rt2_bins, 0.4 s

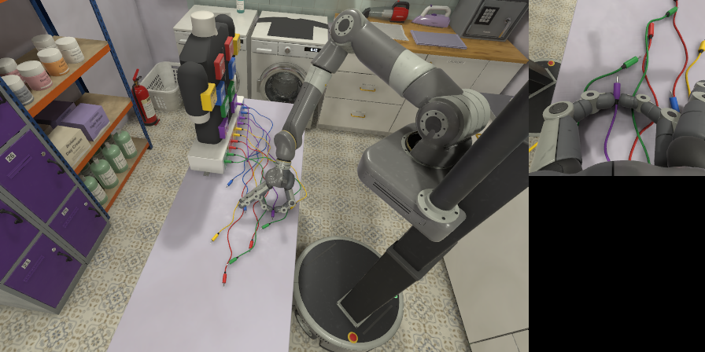R 323 312 9, -40 49 -78, 64 76 15, 6, tips 0 -16 157, 30 124 157, 0 13 160, -30 125 157. Base. Camera -99 689 887, 51 -39 -76, -58 -82 3

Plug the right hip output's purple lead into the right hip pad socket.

0 128 128 128 128 128 128 255 128 135 123 128 126 130 128 115 120 128 125 130 128 128 128
